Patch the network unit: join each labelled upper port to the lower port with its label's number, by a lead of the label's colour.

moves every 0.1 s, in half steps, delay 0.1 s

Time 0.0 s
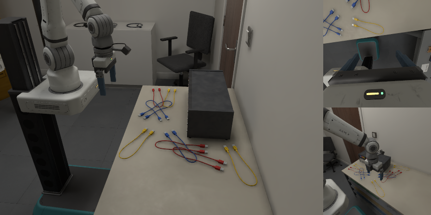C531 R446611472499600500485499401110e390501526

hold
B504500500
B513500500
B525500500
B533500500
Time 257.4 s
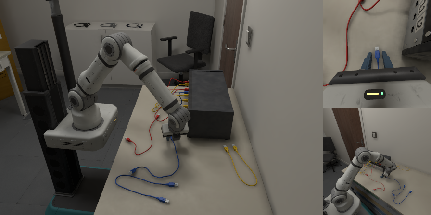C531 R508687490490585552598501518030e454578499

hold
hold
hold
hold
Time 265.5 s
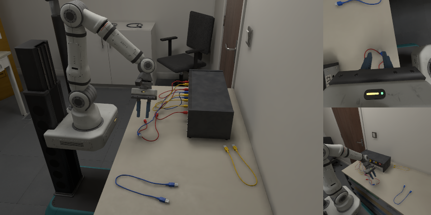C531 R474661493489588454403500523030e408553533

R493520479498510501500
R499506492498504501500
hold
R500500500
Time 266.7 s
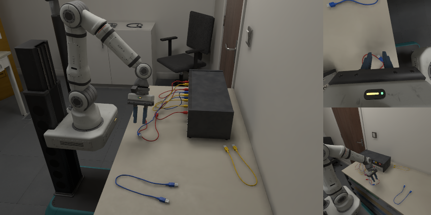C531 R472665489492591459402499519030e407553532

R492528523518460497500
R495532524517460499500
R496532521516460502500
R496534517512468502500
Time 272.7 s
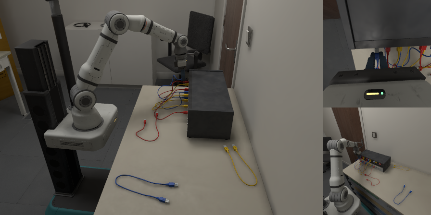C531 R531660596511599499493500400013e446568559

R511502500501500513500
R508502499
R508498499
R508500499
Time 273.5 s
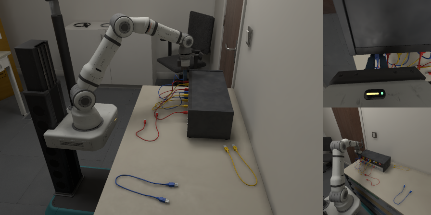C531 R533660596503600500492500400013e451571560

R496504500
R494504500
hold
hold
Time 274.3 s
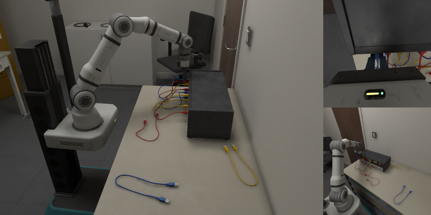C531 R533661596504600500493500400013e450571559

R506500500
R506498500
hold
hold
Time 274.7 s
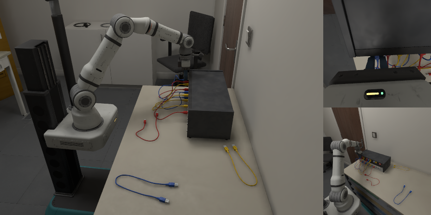C531 R534661596503600500493500400013e452572560

hold
R506498500
R513498499
R519498499
R517498499
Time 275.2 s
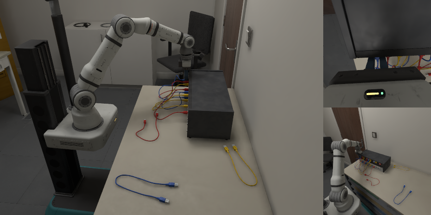C531 R535661596503600499492500400013e452572560

R517498499
R519498499
hold
R517498499500500496500
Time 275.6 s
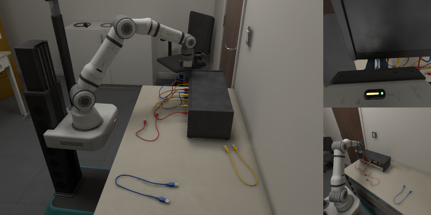C531 R536661596502600499492500400013e454573560

hold
hold
R514498498
hold
hold
hold
R517498499
R519498499
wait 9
R521498498
hold
hold
hold
hold
hold
hold
hold
hold
R523498497
hold
R525498498
hold
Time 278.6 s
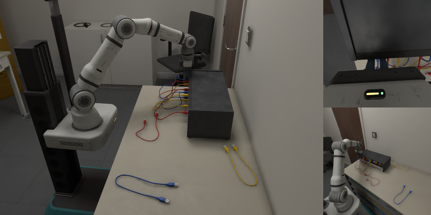C531 R536661596502600499491500400013e454574560

R523498497
hold
R520498496
R523498497
hold
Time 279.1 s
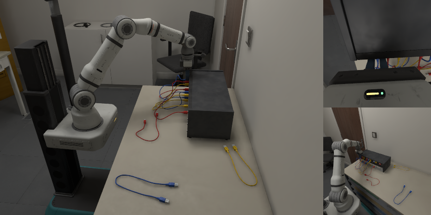C531 R536661596502600499491499400013e454574560

hold
R524498496
hold
R526498495
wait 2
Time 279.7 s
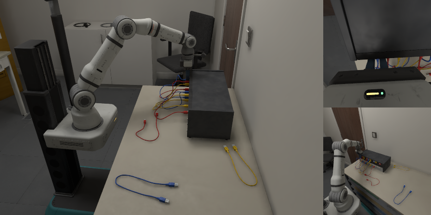C531 R537661596503600499490499400013e455574560

hold
R523498492
hold
R526498494
hold
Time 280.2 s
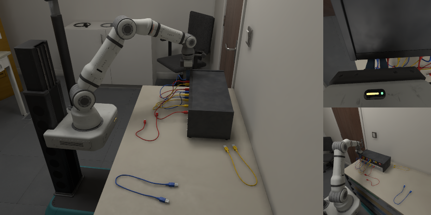C531 R537661596503600499490500400013e455574561

R523498492
hold
hold
R501500497500498500500
R498498494499496498510
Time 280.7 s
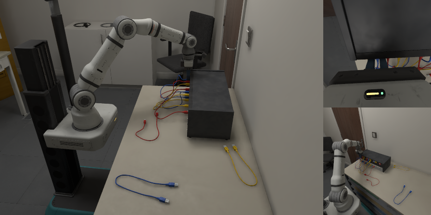C531 R538661596503600499490500400012e455574561

R498498494500496500509
hold
R498498496500498500500
R500500500501498497500
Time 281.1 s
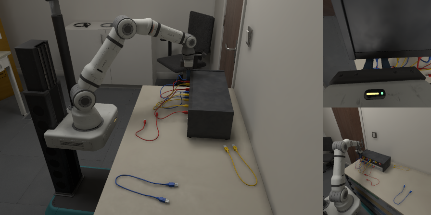C531 R537661596503600499492500400021e454574560

R498500501499502487500
R494500502497504477500
R491498504496504469500
R493496503496506465500
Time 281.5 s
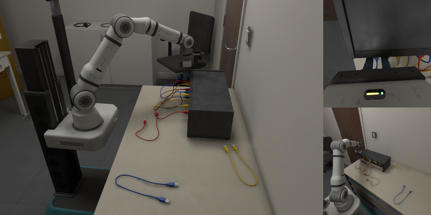C531 R537661596512599498491499400021e450571560

R494496500496506469500
R494498502498502479500
R498500501498500490500
hold
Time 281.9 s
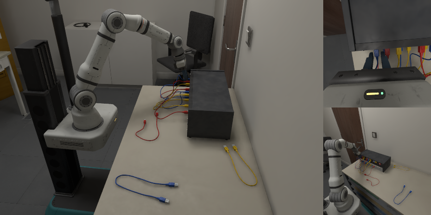C531 R536660596533594495488499401021e442566559

hold
hold
hold
R501500502502502499478
hold
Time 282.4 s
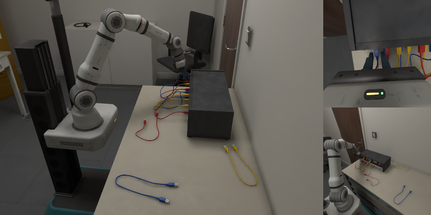C531 R536660597534594495488499401021e441566559

R501500502500500500500
hold
R500500500
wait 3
R502500499
R508500499
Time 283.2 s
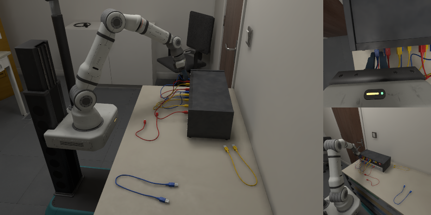C531 R536660597534594495487499401013e442566559

R516500497
R521500498
R516500497
hold
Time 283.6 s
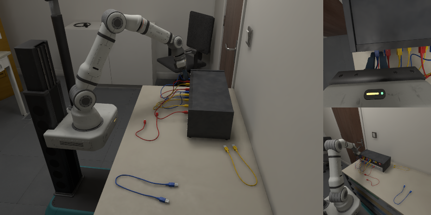C531 R536660597532594495487499401012e443566559

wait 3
R516500497
hold
hold
R502502499499500498500
R500500500500500496512
hold
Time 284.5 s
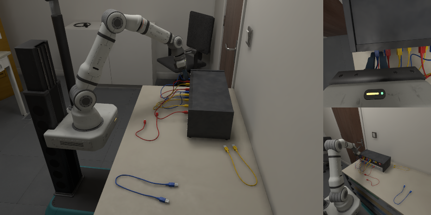C531 R536660597533594495487499401012e443566559

hold
hold
hold
R500500500
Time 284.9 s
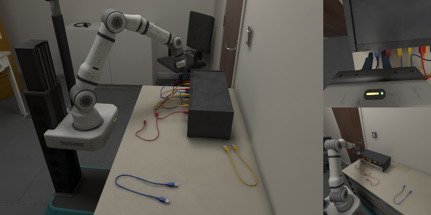C531 R536660597534594495487499401024e442566559

R499496498
R491476499
R482458494
R479460465
R479474429500500500506
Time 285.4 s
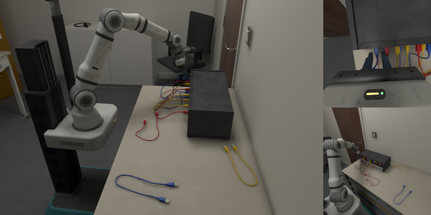C531 R535656596534594495487499401024e439564558

R481490397
R479502379500498500500
R480512370
R480512370
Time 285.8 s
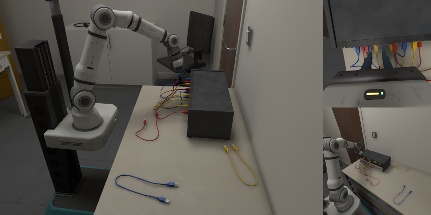C531 R530653577534594496488500401031e431559548

R480512370499500498500
R480510370
R480510370
R480512370
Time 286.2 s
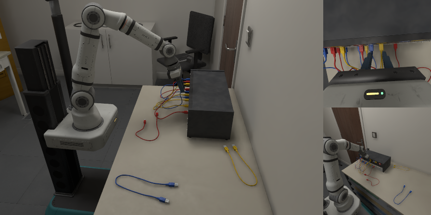C531 R526656548535594496489500401030e424556539

R480514370
R479512368
R481514369
R481516369
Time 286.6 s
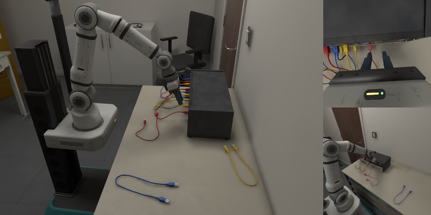C531 R521658520535594496489500401030e421555532

R480518370497500499500
R480518370
R480518370
R481520369
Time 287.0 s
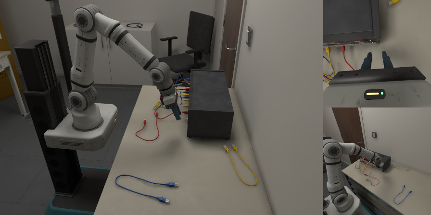C531 R516662493536593496489500401030e423556525

R481520369499500498500
R482522371
R482522371498498496500
R482520371
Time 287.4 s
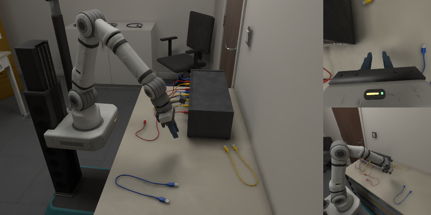C531 R512666465536593496489500401030e428560513

R480520370498498496500
R482520371498498496500
R483522377498498496500
R484524390498498494500
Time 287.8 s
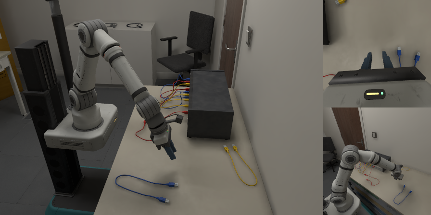C531 R507671437539592497491500400030e432566497

R487526419
R492526451499500498500
R498516479
R500506494499500498500
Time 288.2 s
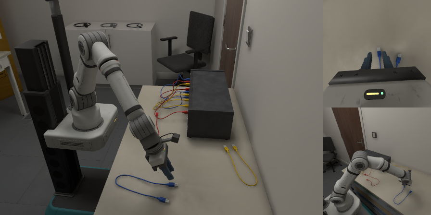C531 R505676419541591497492500400030e434574485

hold
hold
hold
R498518501
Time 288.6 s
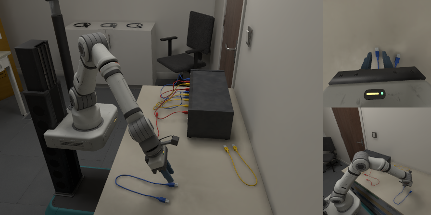C531 R505677418542591497492500400030e434574484

R496536502
R496542502
R498534501
R500526500
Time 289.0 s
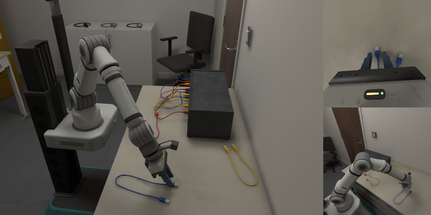C531 R504683418542591497493500400030e436576483

R499520498
R500510500
hold
hold
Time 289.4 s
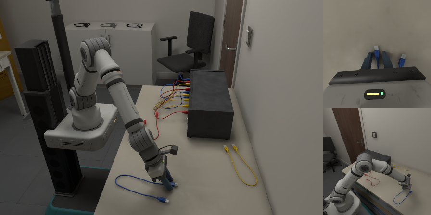C531 R504687418542591497492500400031e437578481

R498502501501500502469
hold
hold
R501502502500500500500
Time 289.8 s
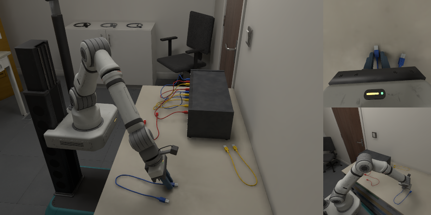C531 R504687418541591497492500400015e437578481

hold
hold
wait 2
R502482510500502500500
R504464524501502502500
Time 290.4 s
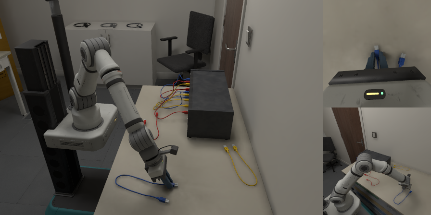C531 R504687418541591496492500400012e437578481

R504466557500504504500
R505484589500506504500
R509496613500506504500
R509498624502504504500
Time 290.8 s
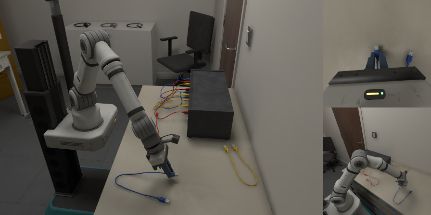C531 R505682430539592495489499401012e435571490

R510500626502502504500
R510498626502502504500
R511498628
R511500628503502501500
